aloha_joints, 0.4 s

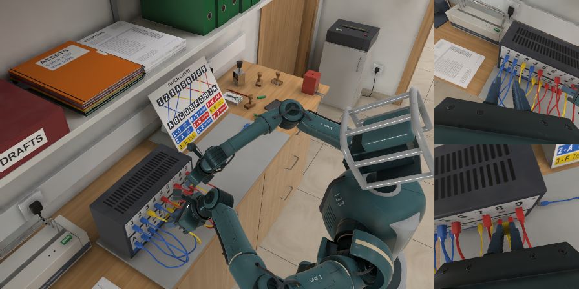R joints 108 0 -112 66 -96 69 78, 623 15 162, 53 -9 -85, -16 -99 0, 14. L joints 133 52 -124 112 -108 59 68, 559 250 254, 71 4 -70, 5 -100 0, 25. Torso joints 403. Base. Camera 164 817 1150, 30 -69 -66, -92 -40 0
[2.323, 0.901, -2.172, 1.953, -1.883, 1.033, 1.190, 0.22, 1.890, 0.007, -1.959, 1.152, -1.675, 1.204, 1.363, 0.12, 0.403, 0.000, 0.000, 0.000]

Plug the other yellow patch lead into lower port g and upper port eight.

[2.323, 0.901, -2.172, 1.953, -1.883, 1.033, 1.190, 0.22, 1.884, -0.005, -1.956, 1.123, -1.671, 1.205, 1.345, 0.00, 0.403, 0.000, 0.000, 0.000]
